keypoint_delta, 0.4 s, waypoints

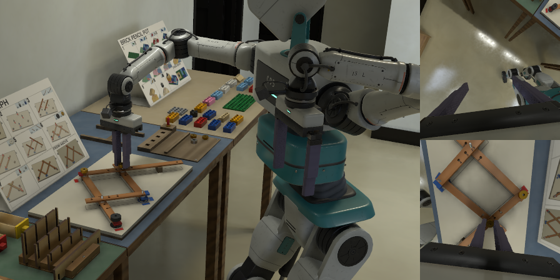R -246 881 1881, 1 100 0, -86 0 51, 22. L 202 622 1288, 0 100 0, -35 0 94, 128. Base. Camera 942, 1 39 92, 100 -4 0

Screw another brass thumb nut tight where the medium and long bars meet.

R500500500466500502533500498 L500500500 B500500500
